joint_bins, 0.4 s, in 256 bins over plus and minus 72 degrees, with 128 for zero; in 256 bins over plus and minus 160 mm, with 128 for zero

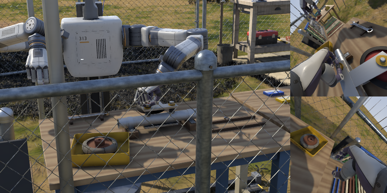R joints 99 47 -80 101 -111 82 -127, 609 -205 223, 0 0 -100, 100 0 0, 45, tips 15 17 124, 24 76 126, 6 77 125, -10 40 66, -21 39 59. L joints 93 45 -95 80 123 -66 -57, 590 175 102, 0 0 -100, -8 100 0, 5, tips 18 -33 106, 18 -60 108, 6 -45 63, -10 -43 56, -22 -42 51. Torso joints 594. Base. Camera 2090 -85 651, -94 16 -31, 17 98 -2

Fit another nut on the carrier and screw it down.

128 128 128 128 128 128 128 118 128 128 128 128 128 128 128 128 128 128 128 128 128 128 128 126 98 131 85 129 69 47 0 128 128 128 128 128 128 128 128 128 128 128 128 128 128 128 129 128 128 128
